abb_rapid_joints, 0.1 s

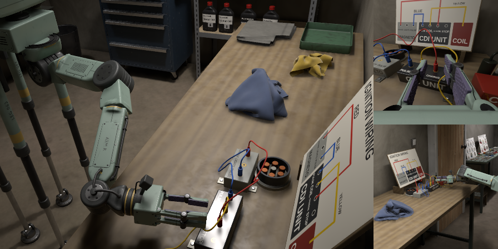R joints 9 100 120 71 154 87 -114, 941 -325 87, 95 28 -10, 28 -96 1, 40. Torso joints 579. Base. Camera 1152 -807 712, -35 73 -58, 92 40 -5
MoveAbsJ [8.8,100.4,119.7,70.9,154.1,86.7,-114.3], vmax, fine, tool0;
g_MoveTo 39.6;
Set_torso [578.8];
Set_base [0.0,0.0,0.0];

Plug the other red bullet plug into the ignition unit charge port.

MoveAbsJ [3.5,107.0,113.6,81.7,144.0,85.3,-108.6], vmax, fine, tool0;
